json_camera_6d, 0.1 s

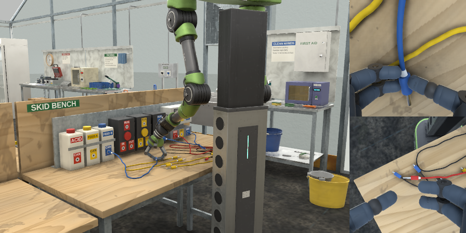R 428 8 2119, 12 99 -7, -88 7 -47, 27, tips 0 -23 130, 12 22 130, -12 22 130. L -108 250 1880, -2 97 25, -100 -3 6, 7, tips 0 8 125, 12 -16 126, -12 -15 131. Base. Camera 546, 0 -99 -16
{"right": {"position": [0.428, 0.008, 2.119], "rotation": [0.465, -0.117, -0.877, -0.877, 0.071, -0.475], "gripper": 0.027, "thumb": [0.000, -0.023, 0.130], "index": [0.012, 0.022, 0.130], "middle": [-0.012, 0.022, 0.130]}, "left": {"position": [-0.108, 0.250, 1.880], "rotation": [-0.065, 0.246, -0.967, -0.998, -0.035, 0.058], "gripper": 0.007, "thumb": [0.000, 0.008, 0.125], "index": [0.012, -0.016, 0.126], "middle": [-0.012, -0.015, 0.131]}, "base": [0.000, 0.000, 0.000]}

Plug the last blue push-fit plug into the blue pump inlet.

{"right": {"position": [0.426, 0.008, 2.120], "rotation": [0.465, -0.118, -0.877, -0.877, 0.072, -0.475], "gripper": 0.027, "thumb": [0.000, -0.023, 0.129], "index": [0.012, 0.021, 0.130], "middle": [-0.012, 0.022, 0.130]}, "left": {"position": [-0.108, 0.220, 1.878], "rotation": [-0.057, 0.254, -0.966, -0.998, -0.033, 0.050], "gripper": 0.000, "thumb": [0.000, -0.002, 0.119], "index": [0.012, -0.009, 0.125], "middle": [-0.012, -0.001, 0.124]}, "base": [0.000, 0.000, 0.000]}
